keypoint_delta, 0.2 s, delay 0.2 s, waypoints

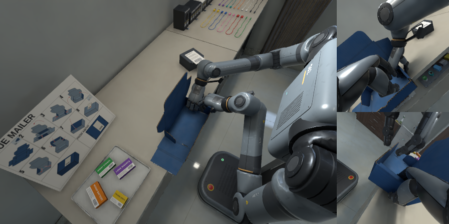R 127 748 519, 0 100 -1, -50 -1 -86, 4, tips 17 40 122, 25 60 122, 6 61 123, -14 61 121. L 172 652 444, -8 99 13, 76 15 -63, 21, tips 17 -28 124, 25 -65 125, 6 -65 125, -14 -66 121. Base. Camera 1565, -3 84 55, 100 4 0

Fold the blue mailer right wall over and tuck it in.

R500509499499500498504501506t502518492i499492498m500495498r500498499 L524510531502500505490498504t500501500i500500500m500501500r500500500 B500500500
